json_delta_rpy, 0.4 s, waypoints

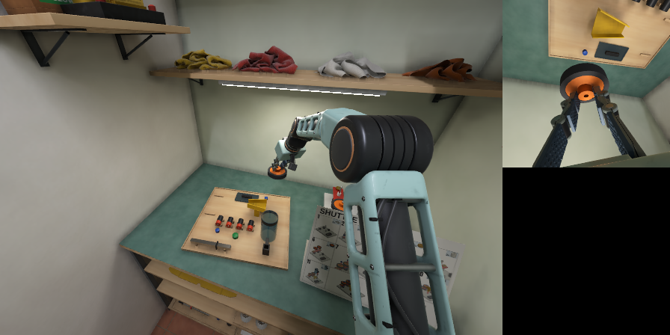R 703 281 289, 43 31 -85, -58 81 0, 27. Base. Camera 3 165 756, 78 28 -56, 33 -94 0

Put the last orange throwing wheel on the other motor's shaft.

{"arm": {"position": {"x": 42.0, "y": -92.5, "z": 8.0}, "rotation": {"roll": -0.1, "pitch": -0.3, "yaw": -6.0}, "grip": 0.00}, "base": {"forward": 0.0, "left": 0.1, "turn_left": 0.0}}
